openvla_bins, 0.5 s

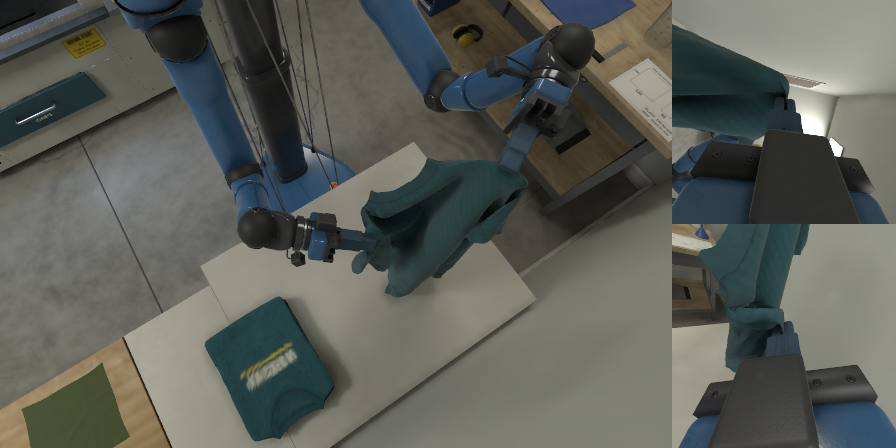R 67 37 747, 97 13 20, 7 63 -78, 3. L 262 -90 557, -49 86 -15, -5 -21 -98, 2. Base. Camera 1243, 0 -30 -95

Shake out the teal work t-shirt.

116 128 82 81 134 166 0 144 115 132 131 114 78 0 128 128 128
